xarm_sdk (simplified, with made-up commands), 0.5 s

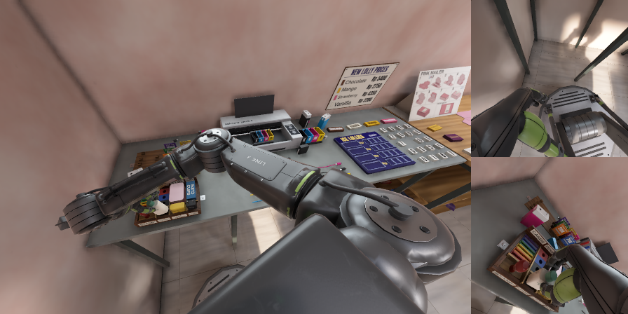R 446 68 907, -9 -25 -96, 93 -36 0, 20, tips 15 29 124, 24 64 125, 6 65 125, -10 43 56, -22 42 51. L 110 188 631, -40 -54 -74, -85 -8 52, 96, tips 15 12 123, 21 -106 124, 4 -106 125, -13 -107 122, -28 -104 102. Base. Head -33 48. Camera 87 -41 1418, 56 -36 -74, -54 -84 0
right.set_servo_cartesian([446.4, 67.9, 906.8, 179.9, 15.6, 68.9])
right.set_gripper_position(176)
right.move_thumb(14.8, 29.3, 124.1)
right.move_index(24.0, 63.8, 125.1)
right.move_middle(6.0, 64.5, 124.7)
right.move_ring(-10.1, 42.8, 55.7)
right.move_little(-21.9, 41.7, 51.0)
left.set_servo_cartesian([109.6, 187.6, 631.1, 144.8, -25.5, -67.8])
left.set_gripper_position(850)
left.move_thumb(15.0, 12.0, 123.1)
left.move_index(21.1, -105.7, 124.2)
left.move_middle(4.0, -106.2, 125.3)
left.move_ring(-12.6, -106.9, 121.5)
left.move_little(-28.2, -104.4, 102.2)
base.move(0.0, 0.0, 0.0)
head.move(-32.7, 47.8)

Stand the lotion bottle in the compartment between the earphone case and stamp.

right.set_servo_cartesian([450.1, 71.3, 897.7, 179.9, 15.3, 68.9])
right.set_gripper_position(40)
right.move_thumb(16.7, 46.6, 119.0)
right.move_index(22.7, 54.9, 122.2)
right.move_middle(5.5, 55.7, 120.9)
right.move_ring(-10.2, 43.1, 55.3)
right.move_little(-21.2, 41.0, 51.2)
